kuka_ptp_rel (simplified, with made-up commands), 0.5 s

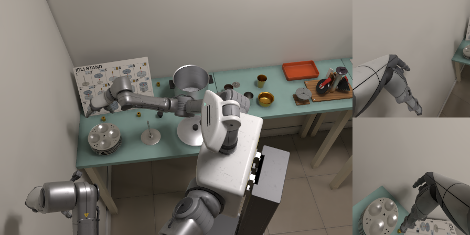R joints 36 25 -19 109 29 -83 3, 710 -172 288, 25 -6 -97, 81 57 17, 74, tips 9 -10 133, 17 112 134, 7 47 80, -11 44 72. L joints 52 86 -9 131 88 -98 56, 516 364 569, 0 0 -100, -100 0 0, 73, tips 9 10 133, 17 -111 135, 7 -47 80, -11 -43 72. Torso joints 900. Base. Camera -28 572 1564, 24 -54 -81, -94 -35 -5

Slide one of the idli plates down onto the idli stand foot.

R: PTP_REL {A1 -5.78, A2 -0.11, A3 5.15, A4 -1.94, A5 8.84, A6 -3.28, A7 8.98}
R: GRIP(73.7)
L: PTP_REL {A1 0.10, A2 -0.05, A3 -0.08, A4 -0.08, A5 -0.01, A6 -0.04, A7 -0.03}
L: GRIP(72.9)
